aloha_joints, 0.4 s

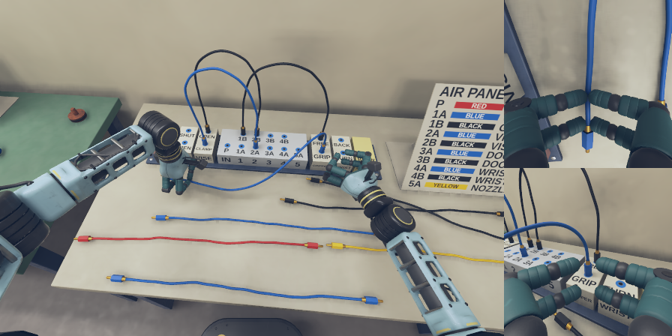R joints -12 24 -6 97 132 -12 -20, 551 -234 111, 94 35 -6, 35 -94 -1, 15, tips 19 -16 109, 19 16 109, -19 15 109, -19 -15 109. L joints 49 35 -64 80 58 -83 26, 514 199 27, 1 -2 -100, -97 23 -2, 0, tips 19 8 108, 19 -8 108, -19 -10 109, -19 10 109. Torso joints 753. Base. Head 0 54. Camera 126 0 643, 58 0 -81, 0 -100 0
[0.858, 0.611, -1.118, 1.389, 1.019, -1.444, 0.446, 0.00, 0.019, 0.008, 0.108, 0.019, -0.008, 0.108, -0.019, -0.010, 0.109, -0.019, 0.010, 0.109, -0.204, 0.417, -0.107, 1.697, 2.298, -0.217, -0.354, 0.14, 0.019, -0.016, 0.109, 0.019, 0.016, 0.109, -0.019, 0.015, 0.109, -0.019, -0.015, 0.109, 0.753, 0.000, 0.000, 0.000, 0.001, 0.949]

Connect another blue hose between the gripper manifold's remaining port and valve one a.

[0.761, 0.778, -1.019, 1.608, 1.080, -1.249, 0.609, 0.00, 0.019, 0.003, 0.105, 0.019, 0.000, 0.103, -0.019, -0.002, 0.104, -0.019, 0.002, 0.104, -0.204, 0.417, -0.108, 1.698, 2.298, -0.217, -0.354, 0.13, 0.019, -0.015, 0.109, 0.019, 0.016, 0.109, -0.019, 0.016, 0.109, -0.019, -0.015, 0.109, 0.753, 0.000, 0.000, 0.000, 0.000, 0.949]
